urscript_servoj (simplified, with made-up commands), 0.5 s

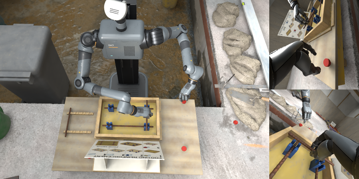R joints 47 21 -53 98 71 -55 -24, 489 173 282, 0 26 -97, 0 97 26, 6, tips 17 35 124, 24 57 125, 6 57 124, -14 43 57. L joints -48 44 33 133 81 -52 -65, 350 457 251, 35 20 -91, -65 75 -8, 30, tips 17 -15 123, 26 -78 125, 6 -44 75, -13 -40 67. Torso joints 582. Base. Camera 966 121 1609, -45 -2 -89, -3 100 -1
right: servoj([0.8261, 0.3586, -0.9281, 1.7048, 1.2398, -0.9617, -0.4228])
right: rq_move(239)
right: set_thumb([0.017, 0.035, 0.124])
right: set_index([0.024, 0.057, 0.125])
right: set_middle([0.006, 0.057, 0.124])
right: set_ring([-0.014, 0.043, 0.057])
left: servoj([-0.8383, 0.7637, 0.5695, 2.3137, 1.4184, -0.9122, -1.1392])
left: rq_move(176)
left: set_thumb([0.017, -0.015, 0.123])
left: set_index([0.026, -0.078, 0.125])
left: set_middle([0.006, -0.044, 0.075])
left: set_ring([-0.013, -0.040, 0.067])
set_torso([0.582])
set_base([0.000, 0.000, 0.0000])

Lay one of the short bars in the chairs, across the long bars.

right: servoj([0.7986, 0.3539, -0.9569, 1.6925, 1.2014, -0.9231, -0.4489])
right: rq_move(255)
right: set_thumb([0.018, 0.050, 0.118])
right: set_index([0.023, 0.048, 0.122])
right: set_middle([0.006, 0.050, 0.120])
right: set_ring([-0.013, 0.043, 0.057])
